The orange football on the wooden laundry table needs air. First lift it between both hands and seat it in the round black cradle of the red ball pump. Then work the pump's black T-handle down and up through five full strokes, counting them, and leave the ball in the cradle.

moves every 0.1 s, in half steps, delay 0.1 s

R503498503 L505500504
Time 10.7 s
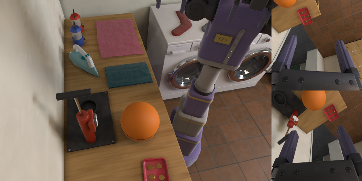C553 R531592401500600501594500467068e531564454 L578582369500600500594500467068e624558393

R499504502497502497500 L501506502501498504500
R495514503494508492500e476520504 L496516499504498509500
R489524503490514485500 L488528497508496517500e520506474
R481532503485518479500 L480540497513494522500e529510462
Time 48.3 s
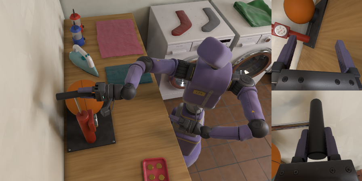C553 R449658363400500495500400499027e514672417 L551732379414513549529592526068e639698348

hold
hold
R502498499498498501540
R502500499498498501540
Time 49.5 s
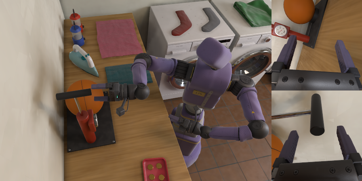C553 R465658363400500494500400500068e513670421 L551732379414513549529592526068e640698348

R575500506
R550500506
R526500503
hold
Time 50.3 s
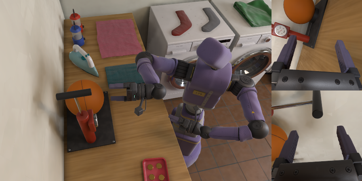C553 R479658364400500495500400500068e515668421 L551732379414513549529592526068e640698348

hold
R503498503
hold
hold
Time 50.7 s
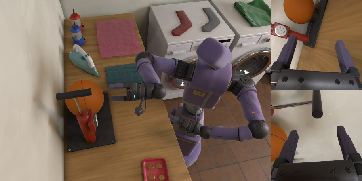C553 R479658364400500495500400500068e515668421 L551732379414513549529592526068e640698348

hold
hold
hold
hold
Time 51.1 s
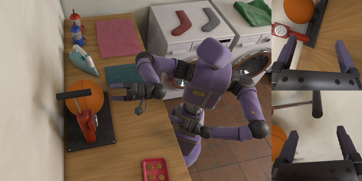C553 R479658364400500495500400500068e515668421 L551732379414513549529592526068e640698348

hold
hold
hold
hold
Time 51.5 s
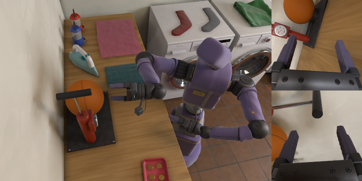C553 R479658364400500495500400500068e515668421 L551732379414513549529592526068e640698348

done
